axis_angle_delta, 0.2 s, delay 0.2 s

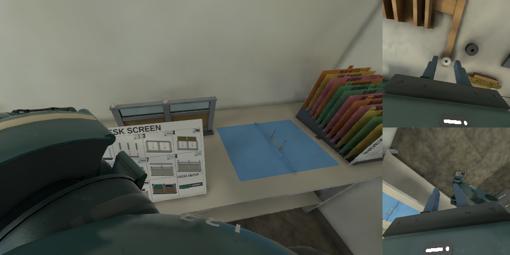R 276 -371 290, 0 0 -100, -96 -28 0, 34. L 101 726 25, 0 0 -100, 77 -64 0, 40. Base. Head 41 42. Camera 92 55 567, 56 49 -67, 66 -76 0

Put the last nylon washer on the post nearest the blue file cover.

left position: 0.0 0.1 -0.5
base: 0.0 0.0 0.0
